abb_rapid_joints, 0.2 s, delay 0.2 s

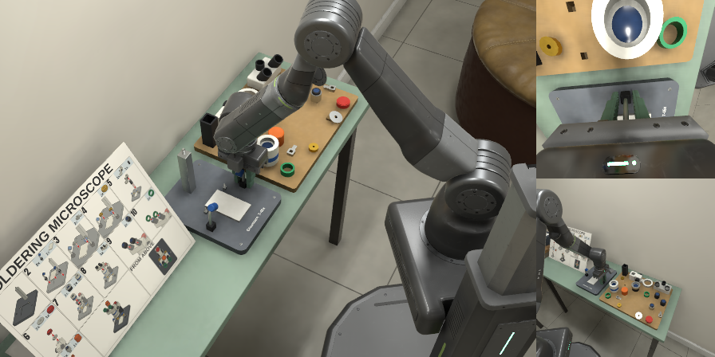R joints -67 54 87 1 39 103, 319 442 22, -1 1 -100, -60 -80 0, 24. Torso joints 417. Base. Camera -688 505 1236, 63 -8 -77, -13 -99 -1
MoveAbsJ [-66.7,53.6,87.0,0.8,39.2,103.2], vmax, fine, tool0;
g_MoveTo 23.9;
Set_torso [417.2];
Set_base [0.0,0.0,0.0];

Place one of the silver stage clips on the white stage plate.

MoveAbsJ [-65.9,46.5,86.5,0.5,47.3,100.8], vmax, fine, tool0;
g_MoveTo 31.9;
Set_base [-0.2,0.0,0.0];
